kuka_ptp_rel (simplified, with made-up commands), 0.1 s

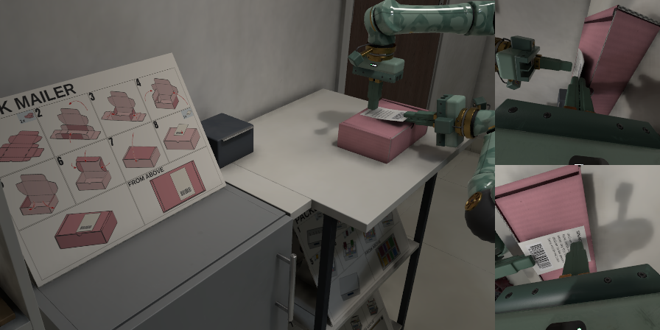R joints 92 -5 -81 41 113 -111 -8, 611 -2 90, 0 -1 -100, 100 -1 0, 0. L joints 37 10 -72 108 -17 -96 12, 514 -7 80, 99 -1 -17, -17 0 -99, 0. Torso joints 280. Base. Camera 111 1054 542, 57 -66 -49, -76 -66 -1

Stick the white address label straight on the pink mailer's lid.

R: PTP_REL {A1 -0.38, A2 -0.17, A3 -0.09, A4 -0.26, A5 -0.48, A6 0.51, A7 -0.32}
